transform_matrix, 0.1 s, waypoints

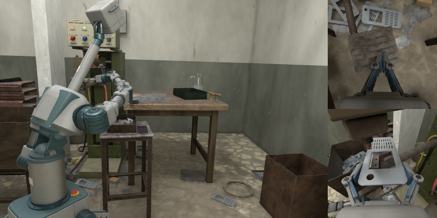R 529 394 938, -23 95 -19, 97 22 -6, 85. L 369 469 180, 50 19 -85, 42 -91 5, 0. Base. Camera -453 -1063 1106, 77 59 -22, 61 -79 3
right matrix: 0.014 0.973 -0.231 0.529 0.197 0.224 0.954 0.394 0.980 -0.059 -0.189 0.938; gripper: 0.085
left matrix: 0.758 0.419 0.501 0.369 0.378 -0.907 0.187 0.469 0.533 0.047 -0.845 0.180; gripper: 0.000
base: 0.000 0.000 0.000

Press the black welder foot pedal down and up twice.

right matrix: -0.002 0.975 -0.224 0.531 0.202 0.220 0.954 0.398 0.979 -0.043 -0.198 0.934; gripper: 0.076
left matrix: 0.755 0.419 0.504 0.369 0.379 -0.907 0.186 0.469 0.535 0.051 -0.843 0.205; gripper: 0.005
